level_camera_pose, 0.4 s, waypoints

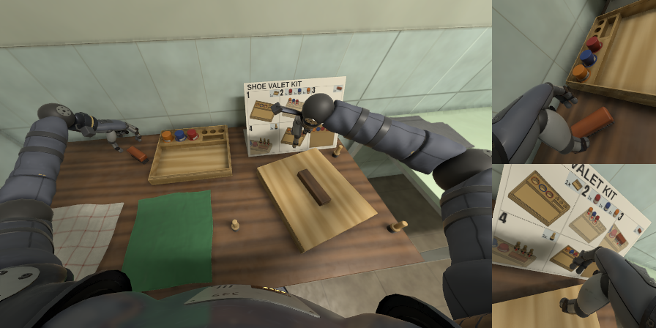R 188 431 461, 0 100 0, 24 0 97, 55, tips 15 12 124, 24 82 125, 6 82 125, -10 40 66, -22 39 59. L -491 491 492, 0 100 0, -55 0 -84, 64, tips 15 -7 125, 24 -86 125, 6 -86 125, -10 -40 66, -21 -39 60. Base. Head 4 52. Camera 585, 0 79 62, 100 0 0
R547608365500600500524500597055t500500500i500500500m500500500r500500500l500500500 L377623373500600500445500416064t500500500i500500500m500500500r500500500l500500500 B500500500 E500500

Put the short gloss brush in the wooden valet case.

R547608365500600500524500597056m500499500r500500499 L377628373500600500445500416054t500494500i500507500m500507500
